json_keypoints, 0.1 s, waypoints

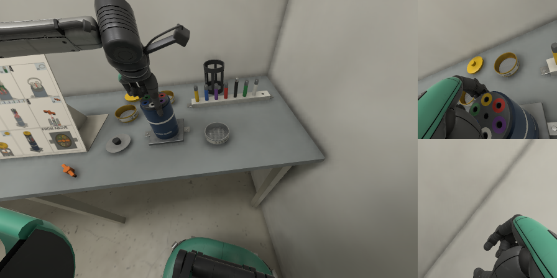R 481 -95 686, 58 0 -82, 82 -1 58, 17, tips 15 24 124, 15 70 126, 6 43 74, -10 40 66, -22 39 60. L 486 264 133, -1 1 -100, -72 -69 0, 80, tips 15 0 125, 24 -95 125, 6 -95 125, -10 -40 63, -21 -39 57. Base. Head 13 38. Camera 188 20 385, 60 18 -78, 22 -97 -5
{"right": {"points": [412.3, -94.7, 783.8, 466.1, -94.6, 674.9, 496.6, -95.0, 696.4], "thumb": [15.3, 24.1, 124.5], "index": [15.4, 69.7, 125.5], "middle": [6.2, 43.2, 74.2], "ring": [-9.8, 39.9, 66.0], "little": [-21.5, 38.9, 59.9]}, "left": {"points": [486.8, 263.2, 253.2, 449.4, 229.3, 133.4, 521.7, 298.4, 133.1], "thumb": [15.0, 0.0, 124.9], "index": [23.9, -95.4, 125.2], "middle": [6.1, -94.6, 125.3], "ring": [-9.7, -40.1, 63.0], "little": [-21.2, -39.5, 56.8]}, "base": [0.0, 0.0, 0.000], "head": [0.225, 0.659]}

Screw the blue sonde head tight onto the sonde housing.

{"right": {"points": [411.9, -95.7, 785.4, 464.7, -95.4, 676.0, 495.7, -95.8, 697.4], "thumb": [15.2, 24.2, 124.5], "index": [15.3, 69.9, 125.5], "middle": [6.2, 43.3, 74.4], "ring": [-9.9, 40.9, 65.8], "little": [-21.3, 38.9, 59.9]}, "left": {"points": [486.1, 262.5, 253.0, 454.5, 234.2, 132.9, 516.6, 293.0, 133.1], "thumb": [15.9, -18.2, 125.7], "index": [22.8, -83.2, 126.2], "middle": [6.2, -85.1, 125.2], "ring": [-9.8, -40.1, 61.1], "little": [-21.0, -39.5, 56.4]}, "base": [0.1, -0.8, 0.000], "head": [0.218, 0.657]}
